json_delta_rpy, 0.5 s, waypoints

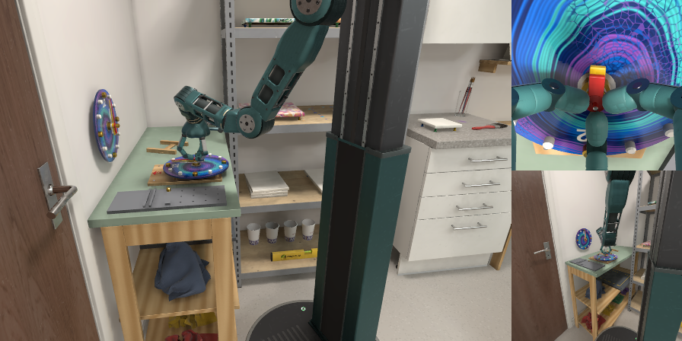R 278 -426 916, 9 -3 -100, 69 72 4, 12, tips 0 -16 136, 13 7 136, -11 6 136. Base. Camera 582 684 1330, -41 -83 -38, -89 45 0

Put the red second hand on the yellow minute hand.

{"arm": {"position": {"x": -0.1, "y": -0.1, "z": -1.4}, "rotation": {"roll": 0.1, "pitch": 0.0, "yaw": 0.0}, "grip": 0.14, "thumb": {"thumb_x": 0.0, "thumb_y": -5.7, "thumb_z": 0.0}, "index": {"index_x": 5.2, "index_y": 2.9, "index_z": 0.0}, "middle": {"middle_x": -5.5, "middle_y": 3.3, "middle_z": -0.1}}}
